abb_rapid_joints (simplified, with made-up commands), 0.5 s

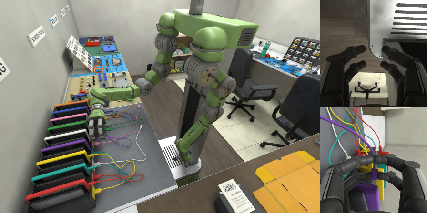R joints -20 12 35 60 89 -88 -37, 556 205 959, 8 94 -34, 6 33 94, 0, tips 18 -6 131, 18 7 131, -18 12 131, -18 -11 129. L joints 0 -56 43 48 164 59 -106, 18 198 462, -27 0 -96, 0 -100 0, 30, tips 18 23 147, 18 -23 147, -18 -23 147, -18 23 147. Torso joints 656. Base. Camera 457 675 1495, -29 -72 -63, -94 35 4
T_ROB_R: MoveAbsJ [-20.0,12.1,34.8,60.1,88.6,-87.6,-37.4], v10, fine, tool0;
T_ROB_R: g_MoveTo 0.0;
T_ROB_R: Set_thumb [18.1,-6.3,130.9];
T_ROB_R: Set_index [18.4,6.5,131.5];
T_ROB_R: Set_middle [-18.4,11.8,130.6];
T_ROB_R: Set_ring [-18.4,-10.7,129.4];
T_ROB_L: MoveAbsJ [0.1,-55.7,42.8,47.9,164.2,58.9,-105.7], v10, fine, tool0;
T_ROB_L: g_MoveTo 30.1;
T_ROB_L: Set_thumb [18.4,23.2,146.7];
T_ROB_L: Set_index [18.4,-22.8,146.8];
T_ROB_L: Set_middle [-18.4,-22.8,146.8];
T_ROB_L: Set_ring [-18.4,23.0,146.6];
Set_torso [655.9];
Set_base [0.0,0.0,0.0];

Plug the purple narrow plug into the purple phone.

T_ROB_R: MoveAbsJ [-28.7,12.8,47.2,57.9,73.8,-112.4,-9.0], v100, fine, tool0;
T_ROB_R: Set_thumb [18.1,11.6,116.8];
T_ROB_R: Set_index [18.4,-20.5,108.5];
T_ROB_R: Set_middle [-18.4,-14.9,109.8];
T_ROB_R: Set_ring [-18.4,14.2,111.1];
T_ROB_L: g_MoveTo 30.3;
T_ROB_L: Set_thumb [18.4,23.3,146.0];
T_ROB_L: Set_index [18.4,-23.1,146.9];
T_ROB_L: Set_middle [-18.4,-23.1,146.9];
T_ROB_L: Set_ring [-18.4,22.9,147.1];
Set_base [0.1,-0.2,0.0];
